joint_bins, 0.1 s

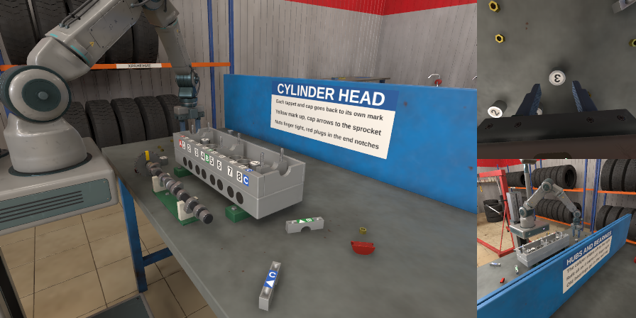R joints -12 44 21 100 -23 39 -44, 530 250 872, 1 1 -100, 100 1 1, 52. Torso joints 544. Base. Camera 84 -740 1156, 53 77 -34, 82 -57 -1

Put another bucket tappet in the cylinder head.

127 128 127 128 127 127 129 120 128 128 128 128
